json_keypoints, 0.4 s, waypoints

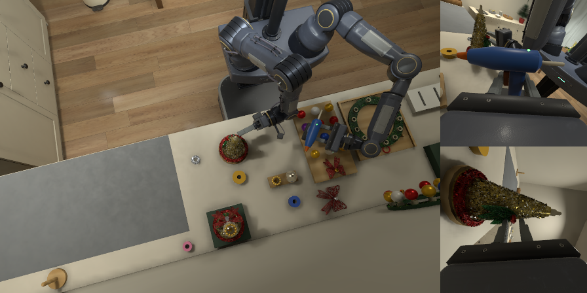R 404 -262 944, 19 -97 -14, 24 -9 97, 23. L 472 21 982, -62 -73 -29, -79 57 24, 41. Base. Camera 690 -419 2039, -22 5 -97, 24 97 0
{"right": {"points": [380.8, -145.8, 961.3, 398.7, -260.3, 923.5, 408.9, -264.4, 965.2]}, "left": {"points": [545.7, 108.7, 1016.1, 447.9, 37.8, 988.9, 495.9, 3.3, 974.5]}, "base": [0.0, 0.0, 0.000]}

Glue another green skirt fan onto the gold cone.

{"right": {"points": [380.7, -145.8, 961.1, 399.3, -260.6, 925.8, 408.3, -264.2, 962.7]}, "left": {"points": [545.8, 109.0, 1016.4, 449.0, 37.3, 989.1, 494.8, 4.3, 975.2]}}
